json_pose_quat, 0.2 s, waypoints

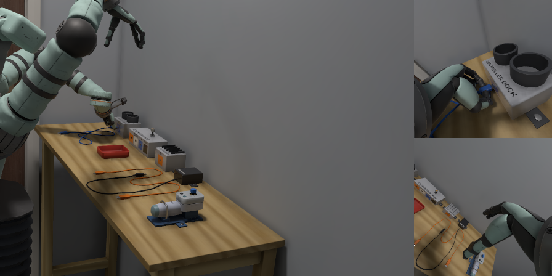R 456 -100 428, 0 0 -100, 100 0 0, 81, tips 13 -10 103, 18 89 104, 3 90 105. L 624 402 25, 47 2 -88, 2 -100 -1, 3, tips 15 -27 90, 16 -48 92, 5 -38 53. Base. Camera -113 -1581 614, 49 83 -27, 87 -49 9
{"right": {"position": [0.456, -0.100, 0.428], "rotation": [0.001, 0.707, 0.707, -0.001], "gripper": 0.081, "thumb": [0.013, -0.010, 0.103], "index": [0.018, 0.089, 0.104], "middle": [0.003, 0.090, 0.105]}, "left": {"position": [0.624, 0.402, 0.025], "rotation": [0.007, -0.970, -0.009, -0.243], "gripper": 0.003, "thumb": [0.015, -0.027, 0.090], "index": [0.016, -0.048, 0.092], "middle": [0.005, -0.038, 0.053]}, "base": [0.000, 0.000, 0.000]}

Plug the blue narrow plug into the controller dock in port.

{"left": {"position": [0.627, 0.402, 0.023], "gripper": 0.000, "thumb": [0.017, -0.043, 0.082], "index": [0.018, -0.033, 0.082]}, "base": [0.000, 0.000, -0.001]}
